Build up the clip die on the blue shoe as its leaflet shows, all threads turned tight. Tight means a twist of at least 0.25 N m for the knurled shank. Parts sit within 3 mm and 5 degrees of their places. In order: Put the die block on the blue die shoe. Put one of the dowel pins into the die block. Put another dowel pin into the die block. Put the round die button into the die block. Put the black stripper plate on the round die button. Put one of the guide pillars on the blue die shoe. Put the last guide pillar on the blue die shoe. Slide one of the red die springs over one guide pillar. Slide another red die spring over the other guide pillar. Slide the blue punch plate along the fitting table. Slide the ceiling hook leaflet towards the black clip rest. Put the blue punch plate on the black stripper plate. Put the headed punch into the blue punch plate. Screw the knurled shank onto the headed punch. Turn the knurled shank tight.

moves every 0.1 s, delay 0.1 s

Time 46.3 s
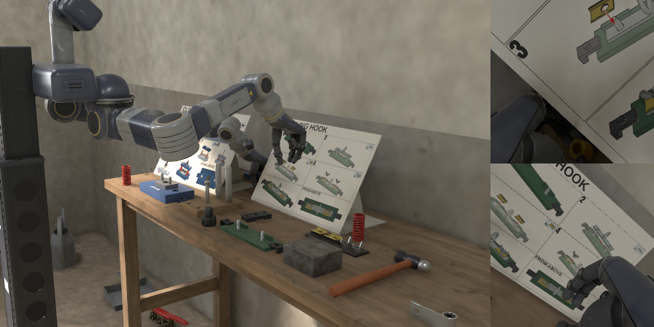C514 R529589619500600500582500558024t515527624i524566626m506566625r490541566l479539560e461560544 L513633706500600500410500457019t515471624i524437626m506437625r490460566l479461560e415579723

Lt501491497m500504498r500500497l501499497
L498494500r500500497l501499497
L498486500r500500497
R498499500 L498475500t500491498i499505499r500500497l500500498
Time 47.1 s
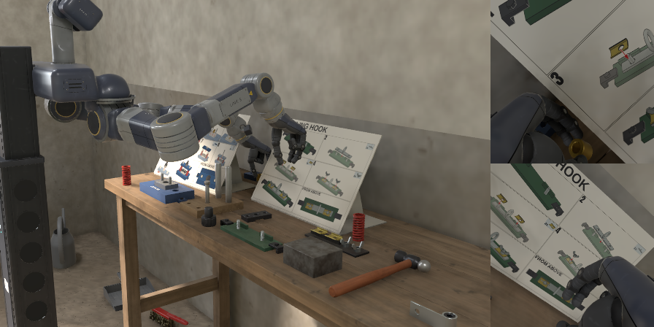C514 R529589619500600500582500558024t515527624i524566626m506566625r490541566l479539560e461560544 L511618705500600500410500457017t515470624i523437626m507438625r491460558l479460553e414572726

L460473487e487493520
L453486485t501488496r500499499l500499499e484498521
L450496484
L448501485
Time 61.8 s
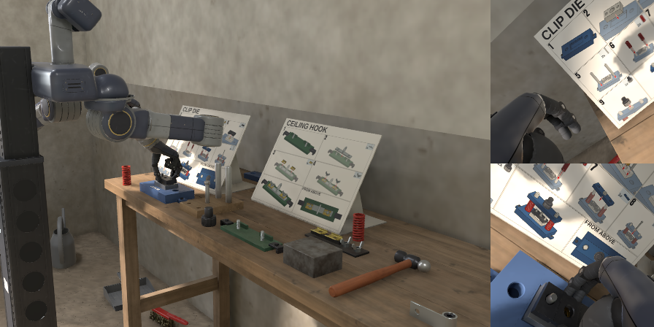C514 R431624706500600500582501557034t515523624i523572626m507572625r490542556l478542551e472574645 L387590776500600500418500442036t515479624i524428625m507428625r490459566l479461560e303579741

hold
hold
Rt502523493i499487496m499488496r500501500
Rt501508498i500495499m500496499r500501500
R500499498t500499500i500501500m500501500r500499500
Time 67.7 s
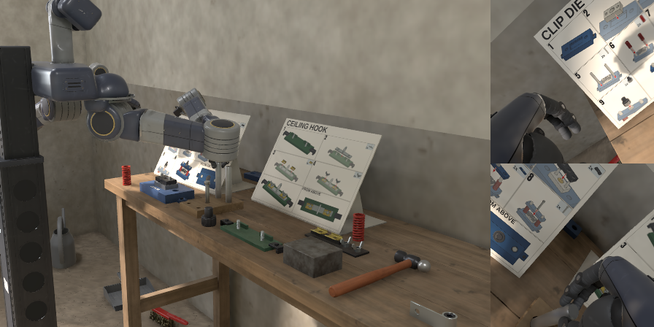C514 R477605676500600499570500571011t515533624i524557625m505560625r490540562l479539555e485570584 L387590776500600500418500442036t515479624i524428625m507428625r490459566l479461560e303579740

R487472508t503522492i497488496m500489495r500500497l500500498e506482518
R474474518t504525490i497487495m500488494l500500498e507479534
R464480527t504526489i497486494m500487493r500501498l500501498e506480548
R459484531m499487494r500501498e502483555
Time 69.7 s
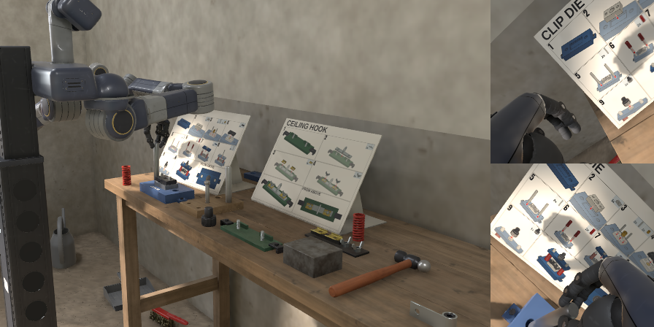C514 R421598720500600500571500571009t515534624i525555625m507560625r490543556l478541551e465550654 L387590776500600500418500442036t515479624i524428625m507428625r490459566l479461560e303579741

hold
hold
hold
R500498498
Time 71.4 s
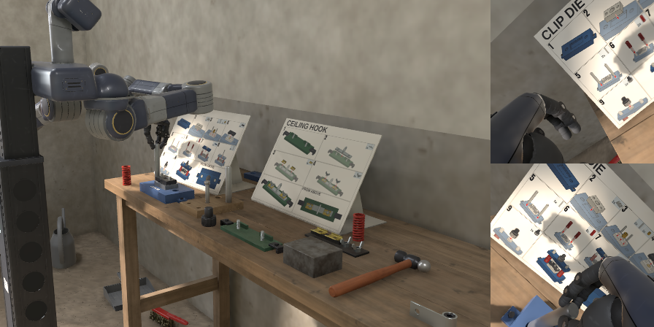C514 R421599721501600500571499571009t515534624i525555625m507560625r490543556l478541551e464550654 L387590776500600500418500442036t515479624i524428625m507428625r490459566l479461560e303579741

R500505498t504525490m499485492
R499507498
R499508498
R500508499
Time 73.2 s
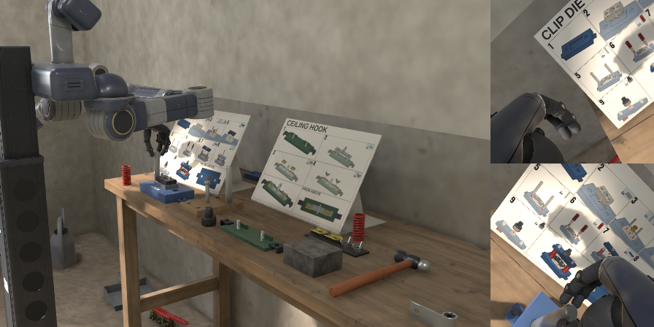C514 R421605721501600500570499571020t516528624i525561625m506565625r490543556l478541551e465554655 L387590776500600499418500442036t515479624i524428625m507428625r490459566l479461560e303579741

R520479480t499495500r500498507l501498506e518488478
R532488470l500499503e527496466
R538495466r500500503l500500503e530500458
R538498466r500500502l500500502e527501455
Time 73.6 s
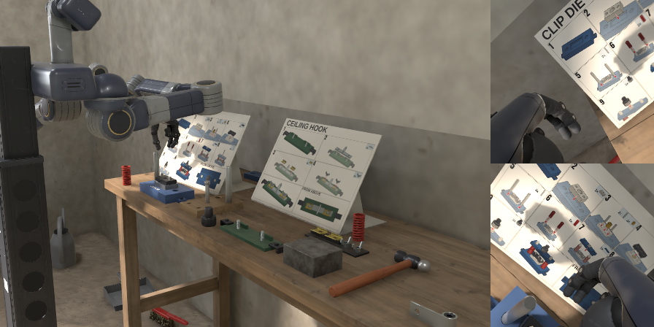C514 R434597709501600501570498571035t515521624i524571625m506572625r490541563l478540557e476550640 L387590776500600500418500442036t515479624i524428625m507428625r490459566l479461560e303579741

R537498466r500500502e524502452
R536498466499500501500e520503450
R536499466r500500501l501500501e516505448
R537499466e512505445
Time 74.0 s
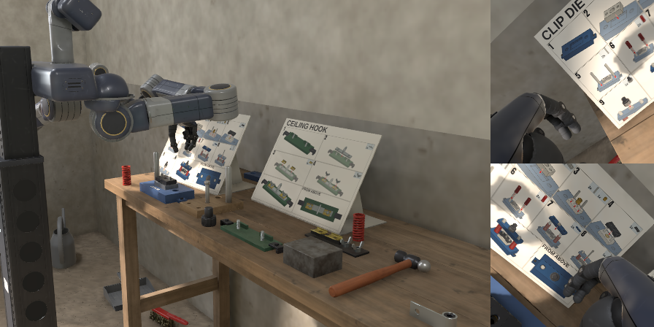C514 R449597697500600500570500571035t515521624i524571625m506572625r490540565l478540558e483550624 L387590776500600499418500442036t515479624i524428625m507428625r490459566l479461560e303579741

R538499466e507505444
R537498467
R537498466
R537499466
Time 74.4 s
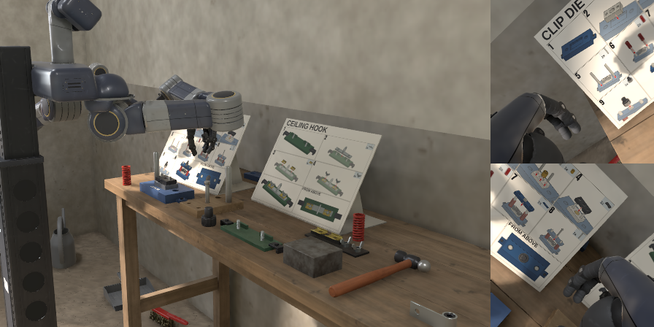C514 R465596682500600500570500571035t515521624i524571625m506572625r490541566l479540559e487553599 L387590776500600500418500442036t515479624i524428625m507428625r490459566l479461560e303579741

R537499466e489509449
R536500467e486507453
R531504472e487511462
R523507479e489512474
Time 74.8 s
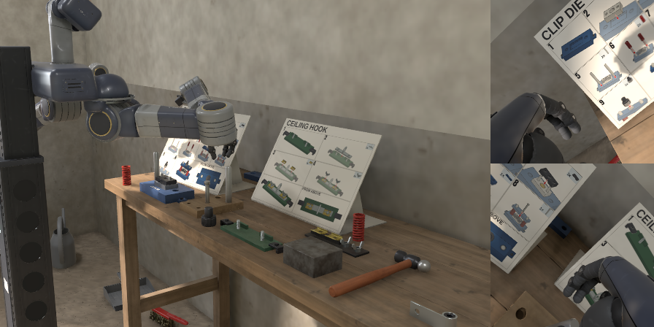C514 R482596668500600500570500571035t515521624i524571625m506572625r490541566l479540559e483558575 L387589776500600500418500442036t515479624i524428625m507428625r490459566l479461560e303579741

R512505488e494505487
Re498502495
hold
hold
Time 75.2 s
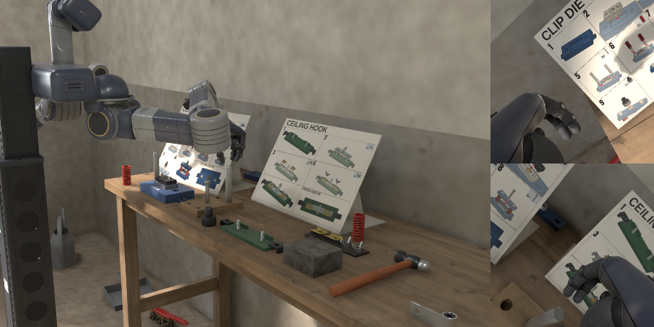C514 R487598664500600500570500571035t515521624i524571625m506572625r490541566l479540559e479561568 L387589776500600500418500442036t515479624i524428625m507428625r490459566l479461560e303579741

hold
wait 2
R499500500
hold
hold
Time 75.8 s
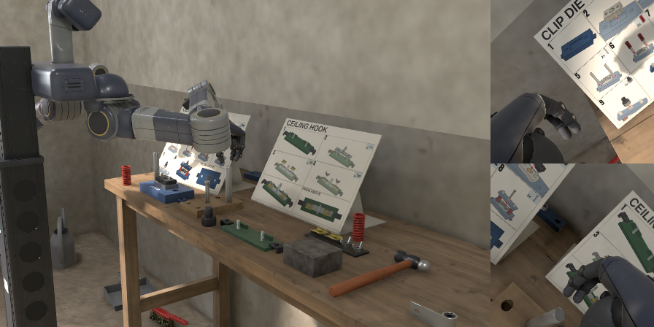C514 R486598664500600500570500571035t515521624i524571625m506572625r490541566l479540559e480561568 L387590776500600500418500442036t515479624i524428625m507428625r490459566l479461560e303579741

hold
R500510499
R500520499
R499519498
R499512499
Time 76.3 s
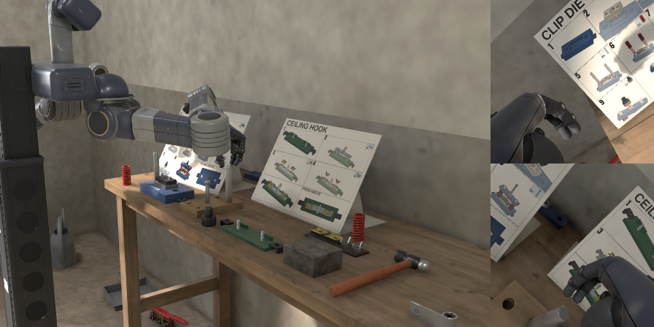C514 R486603664500600500571500571035t515521624i524571625m506572625r490541566l479540559e479564568 L387590776500600500418500442036t515479624i524428625m507428625r490459566l479461560e303579741

R499506499
hold
hold
hold
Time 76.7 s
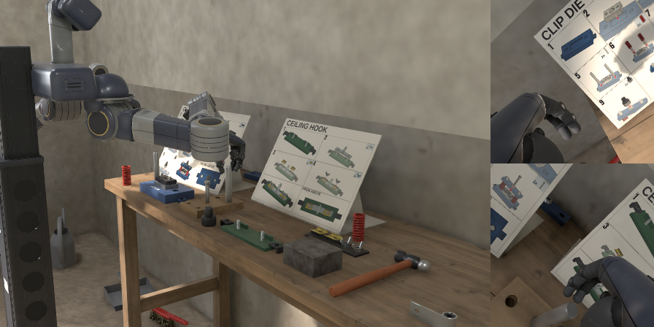C514 R486606664500600500571500571035t515521624i524571625m506572625r490541566l479540559e479566567 L387590776500600500418500442036t515479624i524428625m507428625r490459566l479461560e303579741

Rt500504500i499495500m500496500
hold
Rt500504500i500495500m500496500
Rt500503500i500495500m500496500
Rt500503500i500495500m500496500
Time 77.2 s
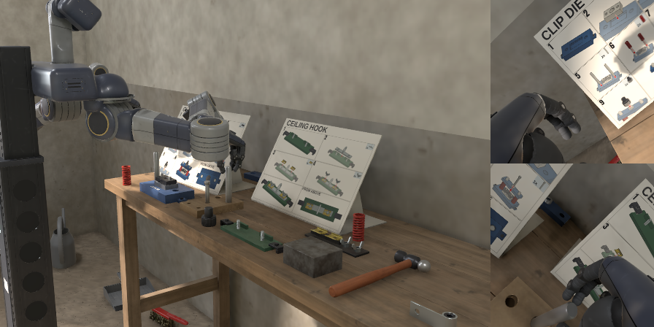C514 R486606664500600500571500571026t515525624i524566625m506568625r490541566l479540559e479566567 L387590776500600500418500442036t515479624i524428625m507428625r490459566l479461560e303579741

Rt500503500i500495500m500496500
Rt500503500i500495500m500495500
Rt500504500i500495500m500495500
Rt500504500i500494500m500495500
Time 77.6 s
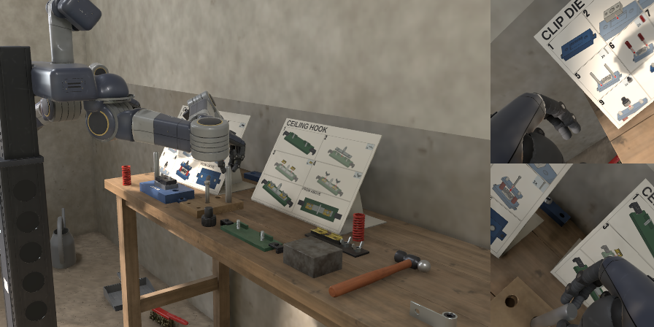C514 R486606664500600500571500571017t515529624i524560626m506562625r490541566l479540559e479566567 L387590776500600500418500442036t515479624i524428625m507428625r490459566l479461560e303579741

Rt500499500i500499499m500495500
Rt500504499i499496499m500498499
Rt502516495i498492497m500495497r500500498l500500499
Rt502523493i498490497m500493496r500500497l500500497
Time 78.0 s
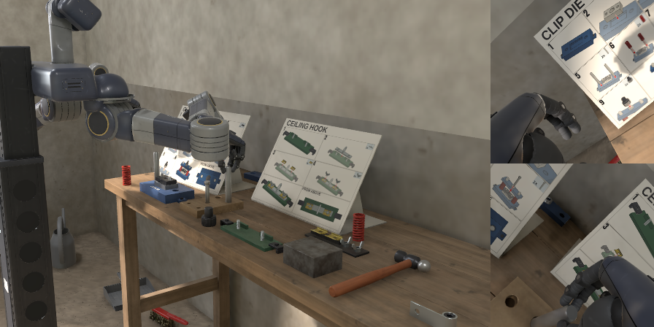C514 R486606664500600500570500571014t515529624i524557626m506559625r490541566l479540559e479566567 L387590776500600500418500442036t515479624i524428625m507428625r490459566l479461560e303579741

Rt502520493i498490496r500500497
R499496499t502519494i498489496m499491496r500500497l501500498
R499491499r500500497l501501498e501492501
R499484499t502520493l501501498e501488501
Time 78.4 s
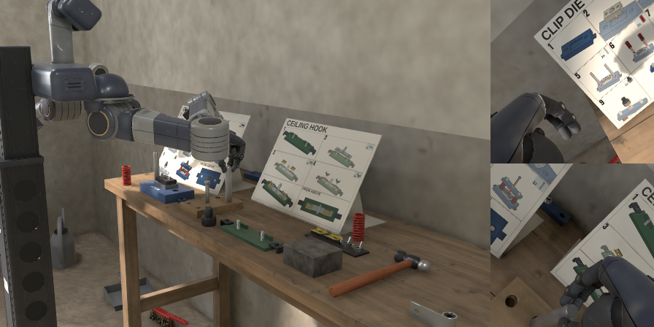C514 R486606664500600500570500571011t515531624i524557626m506559625r490540562l479540556e479566567 L387590776500600500418500442036t515479624i524428625m507428625r490459566l479461560e303579741

R499476500t503523491i497488495m500489495r500500497l500500498e503486503
R493469503t503526490i497487494m500488494l500500498e506483509
R482465510t503526490i497486494m499487494r500501497l500500498e508477519
R472471516l500501498e510474527
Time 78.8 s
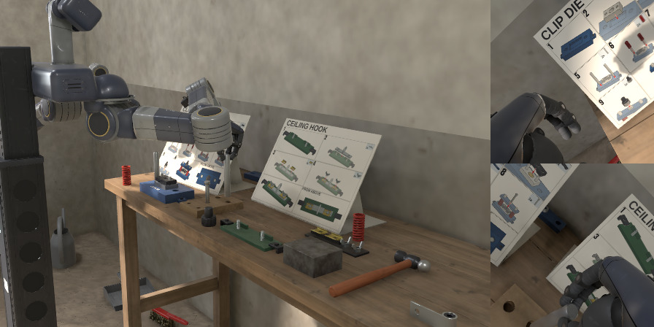C514 R484594665500600500571500571011t515532624i524556625m507559625r490540559l479540553e480560569 L387589776500600500418500442036t515479624i524428625m507428625r490459566l479461560e303579741

R464485521e511480536
R460494524r499501499e511483542
R459500524500500501500e509487546
R459502524e506488549
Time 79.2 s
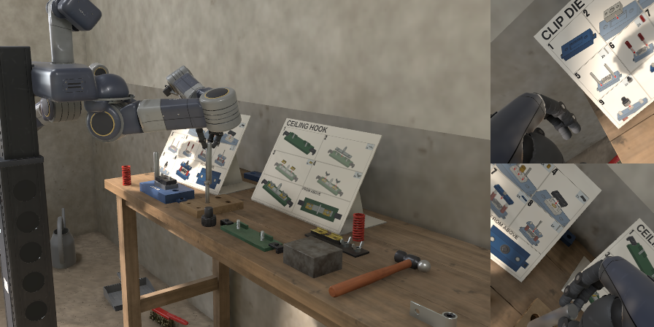C514 R468589675500600500570500571010t515532624i524556625m505559625r490542557l478541551e485550584 L387590776500600500418500442036t515479624i524428625m507428625r490459566l479461560e303579741

R459503524r500501499l500501499e502488552
R459504523e498491554
R459506523e494492554
R465511519
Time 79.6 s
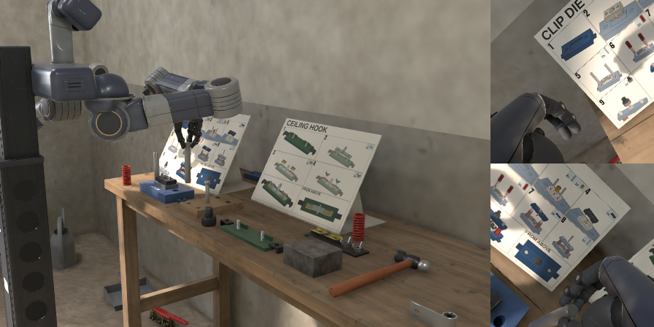C514 R450591686500600500571500571010t515532624i524556625m505559625r490543556l478542551e486545607 L387590776500600500418500442036t515479624i524428625m507428625r490459566l479461560e303579741

R476516513
R487515507
R495507501
hold
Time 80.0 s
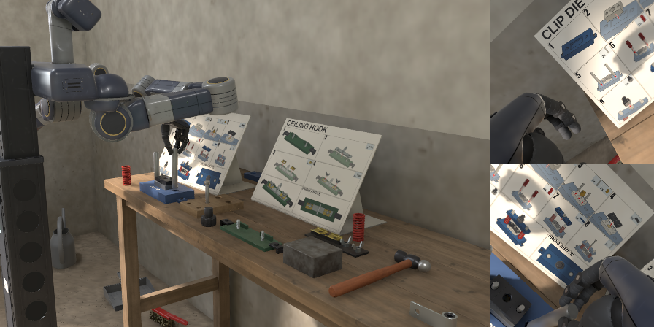C514 R441598692500600500571500571010t515532624i524556625m505558625r490543556l478542551e483546622 L387590776500600500418500442036t515479624i524428625m507428625r490459566l479461560e303579741

hold
hold
R500500501
R501502502
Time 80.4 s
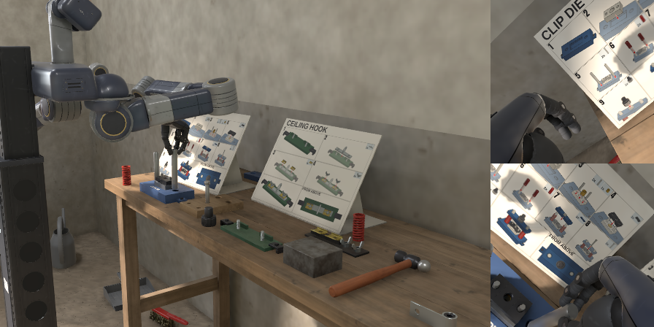C514 R441598692500600500571500571010t515532624i524556625m505558625r490543556l478542551e483546623 L387590776500600500418500442036t515479624i524428625m507428625r490459566l479461560e303579741

R500501501500500499500
hold
hold
hold
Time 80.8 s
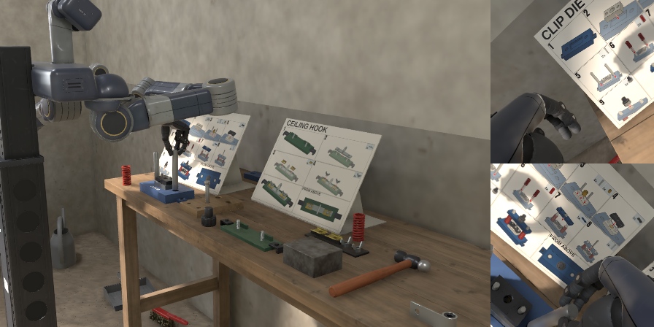C514 R441599693500600500570500571010t515532624i524556625m505558625r490543556l478542551e483546624 L387590776500600500418500442036t515479624i524428625m507428625r490459566l479461560e303579741

hold
hold
R501498498
hold
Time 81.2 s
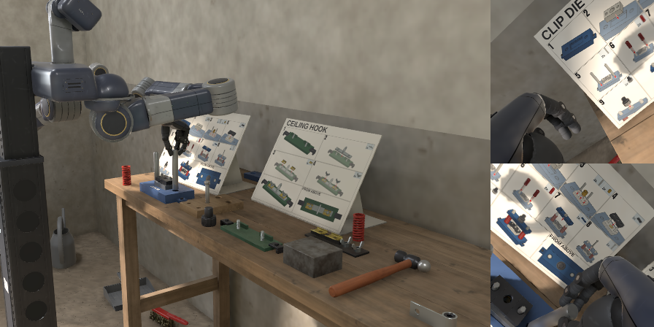C514 R441599693500600500571500571010t515532624i524556625m505558625r490543556l478542551e483546624 L387590776500600500418500442036t515479624i524428625m507428625r490459566l479461560e303579741

hold
hold
R499499499
R498500499i496486494m501487493
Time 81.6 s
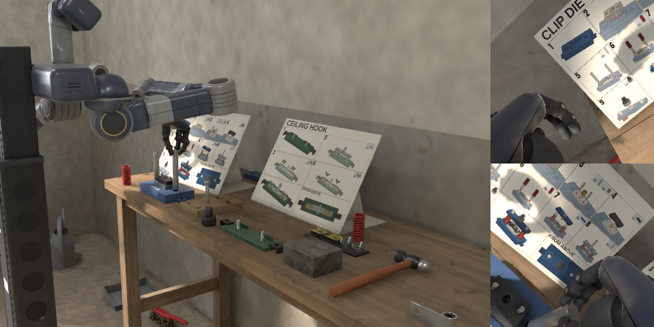C514 R441599693500600500571500571010t515532624i524556625m505558625r490543556l478542551e483546623 L387590776500600500418500442036t515479624i524428625m507428625r490459566l479461560e303579741

R499501499
R500501498
R500503498
R499505498
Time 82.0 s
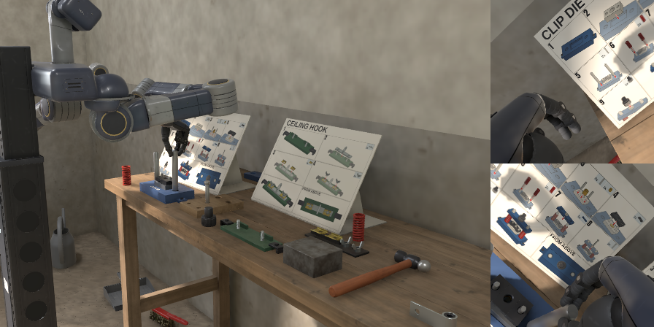C514 R441600693500600500571500571011t515532624i523556625m507559625r490543556l478542551e483547624 L387590776500600500418500442036t515479624i524428625m507428625r490459566l479461560e303579741

R499507499
R499508499
R499508499e501502500
R500508498e501502499
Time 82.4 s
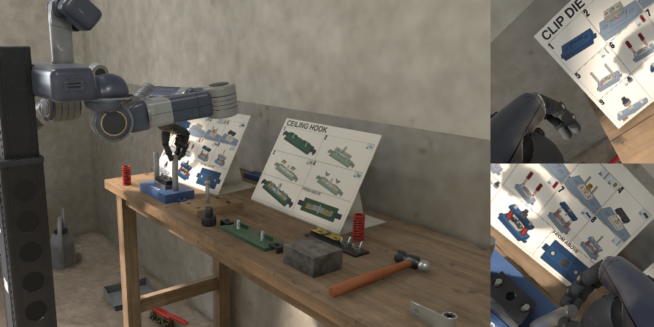C514 R441604693500600500571500571011t515532624i523556625m507559625r490543556l478542551e483549624 L387590776500600500418500442036t515479624i524428625m507428625r490459566l479461560e303579741

R500506498e501502499
R500504499
hold
hold
R500501498t502520493i499490496m498490495 L501506487500505500500t500505500i500495500m500495500
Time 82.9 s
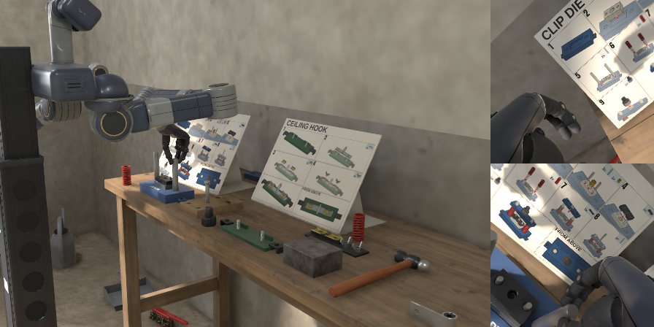C514 R441606693501600500571500571011t515532624i523556625m507559625r490543556l478542551e483550624 L387590776500600500418500442036t515479624i524428625m507428625r490459566l479461560e303579741

R500500498t501507498i500496499m499496498 L501513476500511500500i500494500m500494500
Rt500499500i500501500m501501500 L500516472501515500500
R500499499t500498500i499502500m501502500 L500516473500517500500
Rt500497500i500504500m501503500 L501514474500518500500
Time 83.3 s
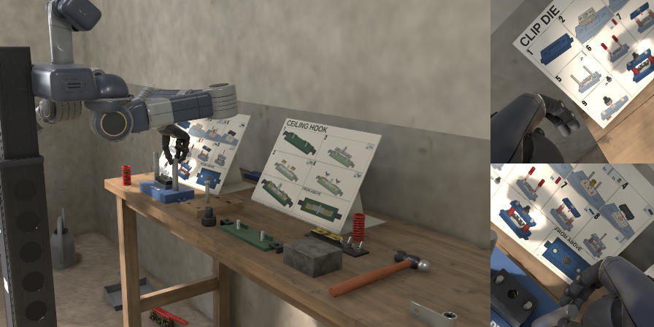C514 R441606692500600500571500571013t515530624i524557626m507560625r490543556l478542551e483550624 L387595768500600500411500454046t515483624i524422625m507422625r490459566l479461560e301585737

R500496498t500497500i500504500m500504500 L501513475500518500500
R503485495t500491500i500512500m500510500r500500503l500498503 L500514476500518500500e507523491
R508475490t500493500m499509500r500499504l500499503 L500514476500518500500e509523492
R520478479t500497500r500498507l501498505 L501513476500518500500
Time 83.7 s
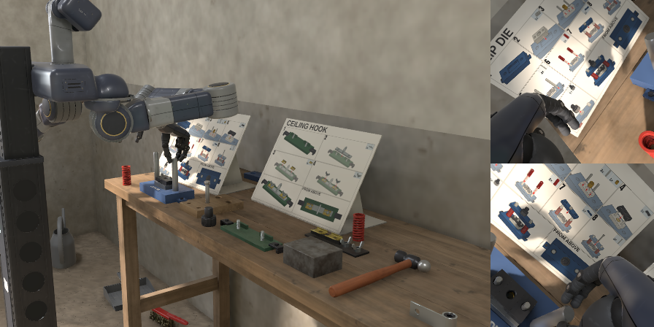C514 R442602692501600500571500571029t515523624i524567625m507568625r490542558l478541552e484547621 L388602757500600500401500484047t515484624i524422625m507422625r490459566l479461560e303596732

R531486468500501500500r500499504l501499503 L501514475500517500500
R536492462500502500500r500500503l501498503e506503438 L501515474500517501500
R536495462r500500502l501499503e501504434 L500516474499517501500
R536496463500501500500r500500502e495509433 L500518477499515500500
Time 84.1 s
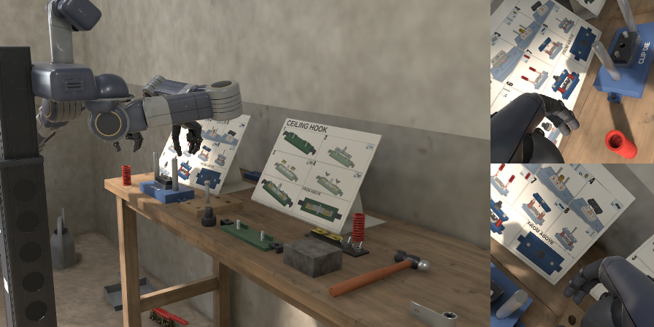C514 R454596680501600500572500570034t515522624i523571625m506572625r490541563l479539556e486547602 L388608747500600501400500508047t515484624i524422625m507422625r490459566l479461560e304600729

R536496463500502500500r500500502l500500502e488511437 L500519481500512500500
R536497463500502500500e483514438 L500512488500507500500
R536496463500502500500r500499501e478513445
R536496463500502500500e475515450
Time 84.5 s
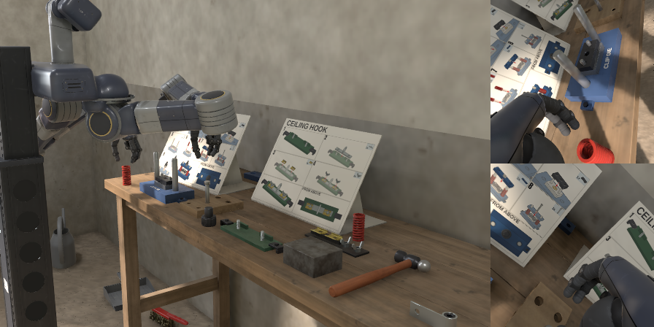C514 R472594662500600500573500568034t515522624i523571625m506572625r490541565l479539559e479553567 L389615739500600500403500526047t515484624i524422625m507422625r490459566l479461560e305605724

R536496463500502500500e473515457 L499499500
R536496464500502500500e473513463
R536496464500502500500e474511468
R536496463e475512474
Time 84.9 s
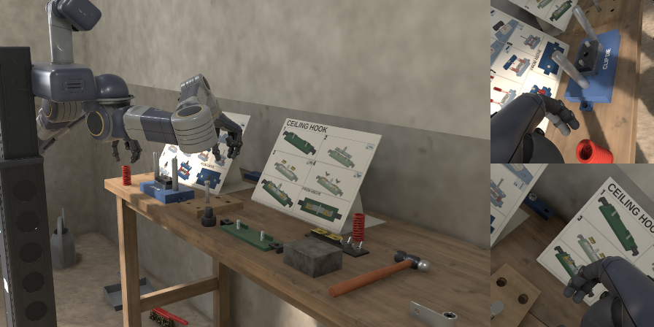C514 R486593648500600500575500566034t515522624i523571625m506572625r490540566l479539559e470558553 L389615739500600500403500526047t515484624i524422625m507422625r490459566l479461560e305605725

R536496463500502500500e478512479
R536496463e481507484
R536496464499502499500
R535496464499502499500
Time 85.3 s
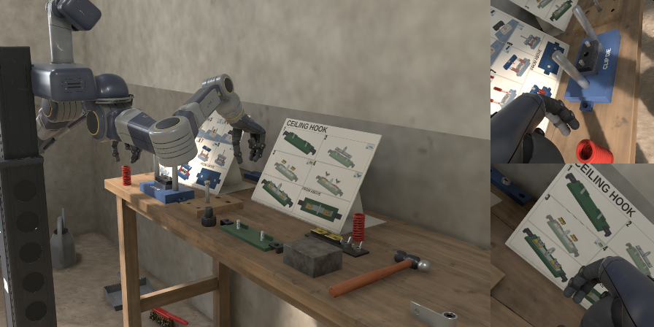C514 R503591632499600501577500564034t515522624i523571625m506572625r490540566l479539559e460563543 L389615739500600500403500526047t515484624i524422625m507422625r490459566l479461560e305605724

R535496464500502500500
R536496463500502500500e494501496
R536496463e497500498
R535496463500502499500
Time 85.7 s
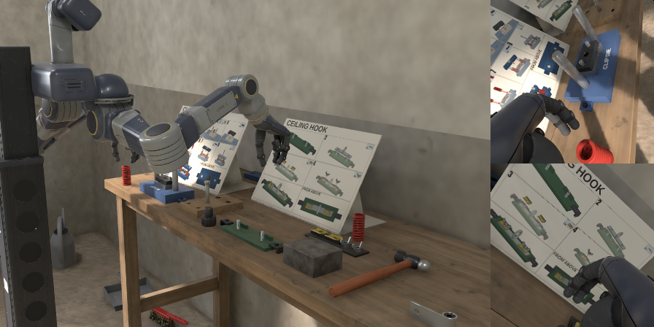C514 R520590616499600500579500562034t515522624i523571625m506572625r490540566l479539559e456565540 L389615739500600500403500526047t515484624i524422625m507422625r490459566l479461560e305605724

R535496464e503499502
R536496464499502500500e508495505
R536496464499502500500e510495507
R535496465500502499500e511494508
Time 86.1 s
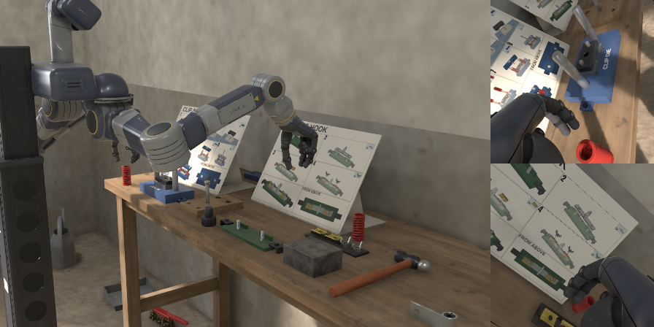C514 R536588599499600500580501560034t515522624i523571625m506572625r490540566l479539559e457565541 L389615739500600500403500526047t515484624i524422625m507422625r490459566l479461560e305605724

R534497465
R529501469
R522504477499501499500
R512503488
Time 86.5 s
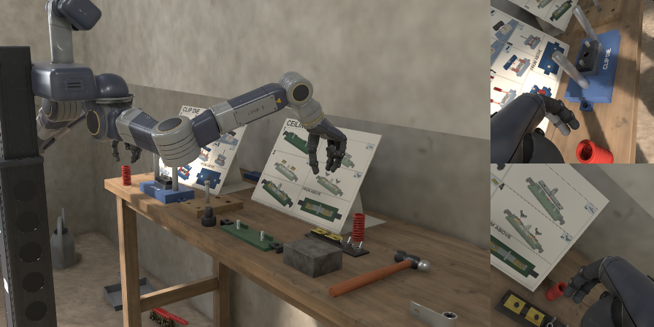C514 R551588585499600500581500559034t515522624i523571625m506572625r490540566l479539559e463563546 L389615739500600500403500526047t515484624i524422625m507422625r490459566l479461560e305605724

R503500496
hold
hold
hold
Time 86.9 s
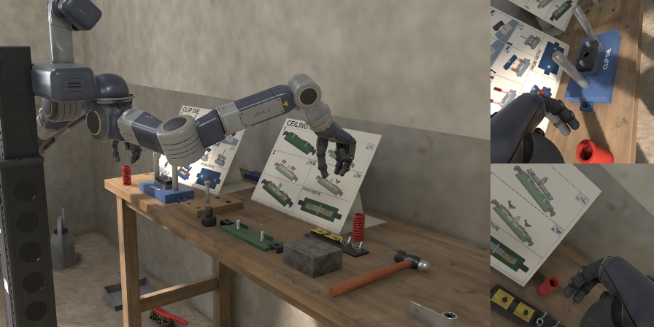C514 R555589581500600500582500558034t515522624i523571625m506572625r490540566l479539559e464563547 L389615739500600500403500526047t515484624i524422625m507422625r490459566l479461560e305605724

hold
R498500501
R498499502 L498500501
hold
L499500500
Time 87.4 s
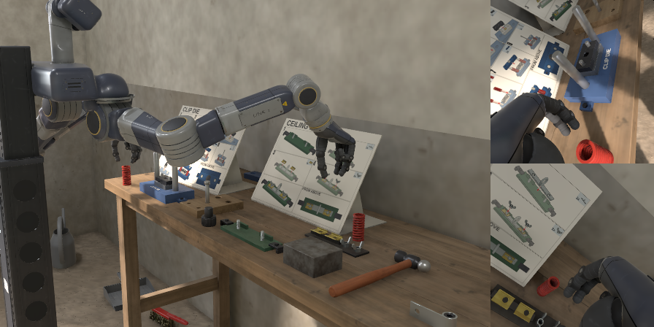C514 R555589582500600499582500558034t515522624i523571625m506572625r490540566l479539559e464563547 L389615739500600500403500526047t515484624i524422625m507422625r490459566l479461560e305605724

hold
hold
L500511499
L500521499
L499518500
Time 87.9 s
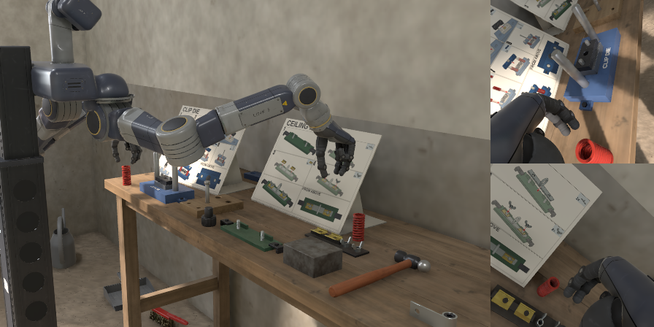C514 R555589582500600499582500558034t515522624i523571625m506572625r490540566l479539559e464563547 L389617739500600500403500526047t515484624i524422625m507422625r490459566l479461560e305606723

L499511500
L499506500
hold
hold
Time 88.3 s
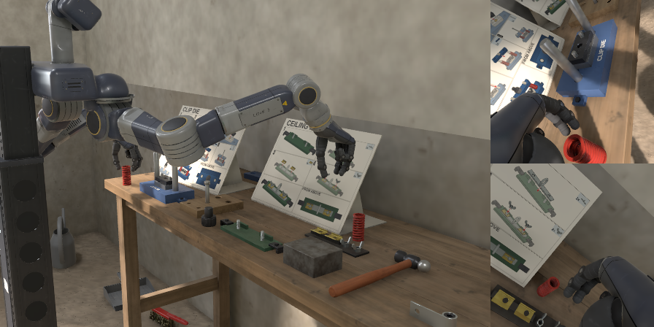C514 R555589582500600499582500558034t515522624i523571625m506572625r490540566l479539559e464563547 L389623739500600500403500526047t515484624i524422625m507422625r490459566l479461560e306610719

hold
Lt500495501i500505500m500505500
hold
Lt500495500i500505500m500505500
Lt500495500i500505500m500505500
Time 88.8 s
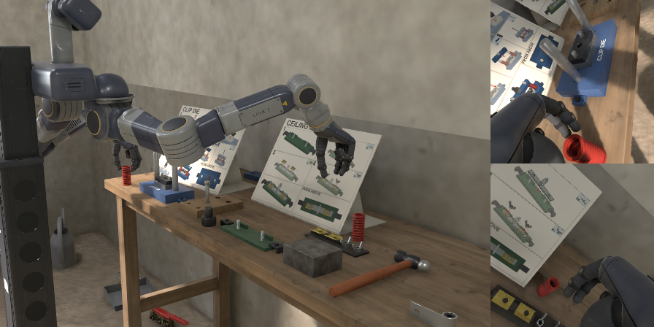C514 R555589582500600499582500558034t515522624i523571625m506572625r490540566l479539559e464563547 L389623739500600500403500526038t515480625i524426625m507426625r490459566l479461560e306610719

Lt500496500i500505500m500505500
Lt500496500i500505500m500505500
Lt500495500i500505500m500505500
Lt500499500i500505500m500505500
